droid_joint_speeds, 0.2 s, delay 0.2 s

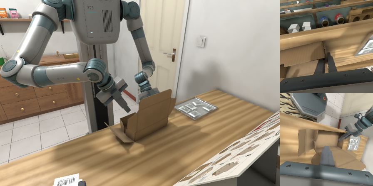R joints 44 33 -56 99 75 -76 48, 555 -71 165, -3 52 -85, -3 85 52, 0. L joints 5 22 -42 110 -14 -73 48, 534 158 32, 68 7 -73, -1 100 8, 11. Torso joints 904. Base. Camera 1107 -373 567, -74 50 -45, 55 83 2

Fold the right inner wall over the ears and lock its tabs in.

[-0.27, 0.09, 0.22, -0.60, 0.52, 0.07, -0.97, 1.00, 0.00, 0.00, 0.00, 0.00, 0.00, 0.00, 0.00, 0.92, 0.000, 0.000, 0.000, 0.00]
